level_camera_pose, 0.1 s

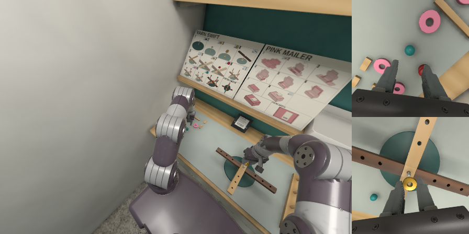R 411 683 251, 0 100 1, -97 0 23, 27. L 93 741 590, 0 100 0, -96 0 27, 48. Base. Camera 813, 0 75 66, 100 0 0
R603671313500600501403500523027 L523685397500600500404500527048 B500500500

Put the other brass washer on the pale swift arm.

R603671313500600501403500523001 L516687404500600500403500524048
